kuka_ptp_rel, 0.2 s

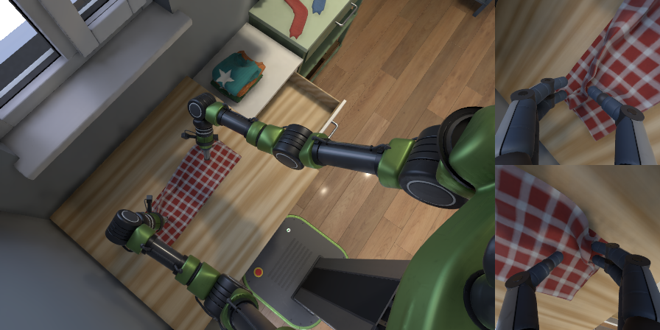R joints -6 37 42 32 -101 58, 628 -115 787, 2 -3 -100, 61 -79 4, 42, tips 0 -30 145, 12 29 146, -12 29 147. L joints 5 18 80 23 -111 33, 611 224 829, 37 0 -93, -74 -60 -30, 30, tips 0 24 146, 12 -23 146, -12 -23 147. Torso joints 646. Base. Camera 285 133 1918, 15 -24 -96, -79 -61 3

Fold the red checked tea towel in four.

R: PTP_REL {A1 -0.29, A2 -0.15, A3 -0.06, A4 0.07, A5 0.33, A6 0.13}
R: GRIP(42.1)
L: GRIP(30.4)
